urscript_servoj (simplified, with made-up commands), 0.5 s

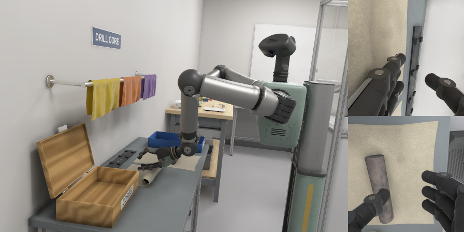R joints 112 36 -116 115 -71 10 -14, 475 -174 96, 0 0 -100, -100 -2 0, 44, tips 0 -32 145, 23 30 147, 0 30 147, -23 30 146. L joints 107 16 -146 115 -36 -67 -1, 629 150 55, 89 2 -45, 45 1 89, 33, tips 0 36 142, 23 -9 156, 0 -15 157, -23 -9 155. Torso joints 698. Base. Camera 209 1460 534, 21 -96 -17, -97 -23 7
right: servoj([1.9585, 0.6294, -2.0316, 2.0155, -1.2351, 0.1794, -0.2475])
right: rq_move(166)
right: set_thumb([0.000, -0.032, 0.145])
right: set_index([0.023, 0.030, 0.147])
right: set_middle([0.000, 0.030, 0.147])
right: set_ring([-0.023, 0.030, 0.146])
left: servoj([1.8625, 0.2815, -2.5523, 2.0066, -0.6256, -1.1720, -0.0220])
left: rq_move(188)
left: set_thumb([0.000, 0.036, 0.142])
left: set_index([0.023, -0.009, 0.156])
left: set_middle([0.000, -0.015, 0.157])
left: set_ring([-0.023, -0.009, 0.155])
set_torso([0.698])
set_base([0.000, 0.000, 0.0000])

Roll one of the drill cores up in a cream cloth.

right: servoj([1.9585, 0.6286, -2.0316, 2.0146, -1.2352, 0.1799, -0.2477])
right: set_index([0.023, 0.030, 0.146])
right: set_middle([0.000, 0.030, 0.146])
left: servoj([1.8620, 0.2775, -2.5768, 1.9735, -0.5389, -1.1608, -0.0845])
left: rq_move(184)
left: set_thumb([0.000, 0.035, 0.142])
left: set_index([0.023, -0.010, 0.155])
left: set_middle([0.000, -0.017, 0.157])
left: set_ring([-0.023, -0.008, 0.155])
set_base([0.000, 0.000, 0.0003])
